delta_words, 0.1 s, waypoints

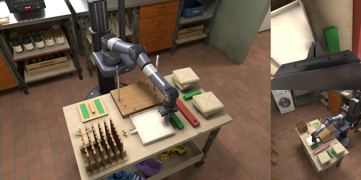R 212 1028 789, 1 100 1, 92 -1 38, 3. Base. Camera 1055, 1 70 71, 100 -1 0

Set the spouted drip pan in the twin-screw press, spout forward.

R left 2 up 12 tipleft 1 close 3 B500500500
